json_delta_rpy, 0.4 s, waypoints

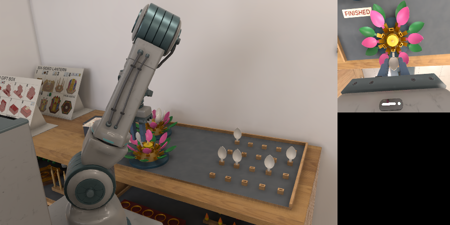R 423 130 126, 6 0 -100, 4 -100 0, 27. Base. Camera -364 -496 568, 80 50 -33, 51 -86 -5

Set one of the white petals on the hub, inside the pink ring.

{"arm": {"position": {"x": 1.5, "y": 0.1, "z": -4.5}, "rotation": {"roll": 0.0, "pitch": -0.2, "yaw": 0.0}, "grip": 0.21}}
